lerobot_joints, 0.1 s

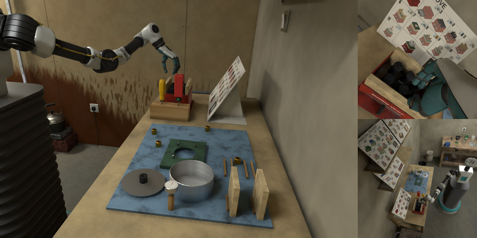R joints 59 30 52 -15 -94 58, 548 -596 200, 0 4 -100, 9 -100 -4, 26, tips 15 26 124, 21 67 125, 4 67 125, -13 68 121, -27 69 110. Torso joints 349. Base. Camera -778 -841 505, 91 13 -40, 15 -99 3
{"j1.pos": 59.0, "j2.pos": 29.7, "j3.pos": 51.7, "j4.pos": -14.7, "j5.pos": -94.3, "j6.pos": 58.3, "grip.pos": 27, "thumb_x.pos": 15.0, "thumb_y.pos": 26.3, "thumb_z.pos": 124.4, "index_x.pos": 21.1, "index_y.pos": 66.8, "index_z.pos": 125.2, "middle_x.pos": 4.5, "middle_y.pos": 67.5, "middle_z.pos": 125.2, "ring_x.pos": -12.9, "ring_y.pos": 68.1, "ring_z.pos": 121.3, "little_x.pos": -27.3, "little_y.pos": 69.2, "little_z.pos": 109.6, "t1.pos": 348.9, "forward.pos": 0.0, "left.pos": 0.0, "turn_left.pos": 0.0}

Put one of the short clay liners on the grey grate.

{"j1.pos": 60.4, "j2.pos": 33.7, "j3.pos": 55.3, "j4.pos": -10.8, "j5.pos": -95.6, "j6.pos": 50.1, "grip.pos": 27, "thumb_x.pos": 15.0, "thumb_y.pos": 25.9, "thumb_z.pos": 124.4, "index_x.pos": 21.0, "index_y.pos": 66.7, "index_z.pos": 125.2, "middle_x.pos": 4.5, "middle_y.pos": 67.4, "middle_z.pos": 125.2, "ring_x.pos": -12.9, "ring_y.pos": 68.5, "ring_z.pos": 121.3, "little_x.pos": -27.2, "little_y.pos": 69.3, "little_z.pos": 109.7, "t1.pos": 348.8, "forward.pos": -0.1, "left.pos": -0.1, "turn_left.pos": 0.0}
